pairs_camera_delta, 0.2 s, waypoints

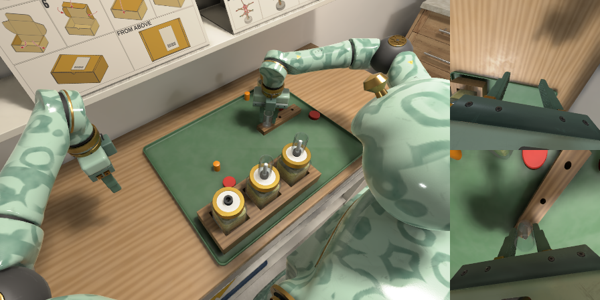R 151 -110 846, 3 61 79, 99 10 -12, 33. L -276 65 573, 3 62 79, -59 -63 51, 60. Base. Camera 662, -4 -61 -79

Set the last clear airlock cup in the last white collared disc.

R: position x=-14 y=-10 z=-61 rotation rx=+0.0 ry=+0.2 rz=+0.6 grip=-3 | L: position x=+0 y=+0 z=+0 rotation rx=+0.0 ry=-0.2 rz=+0.1 | base forward=+0 left=+0 turn_left=+0.0
